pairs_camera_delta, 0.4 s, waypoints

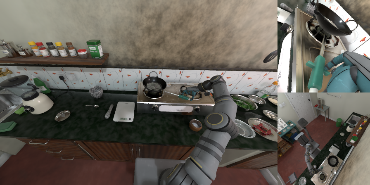R 375 37 725, -11 79 60, -74 -48 48, 42, tips 14 2 105, 13 74 106, 5 38 52. Base. Head 3 41. Camera 697, 0 -75 -66

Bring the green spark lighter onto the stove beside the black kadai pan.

position x=-36 y=-2 z=+27 rotation rx=+0.1 ry=+0.1 rz=+0.5 grip=-15 thumb thumb_x=+0 thumb_y=+18 thumb_z=+0 index index_x=+1 index_y=-17 index_z=-1 middle middle_x=+0 middle_y=-1 middle_z=+1 | base forward=+0 left=+0 turn_left=+0.0 | head pan=+0.2 tilt=+0.0
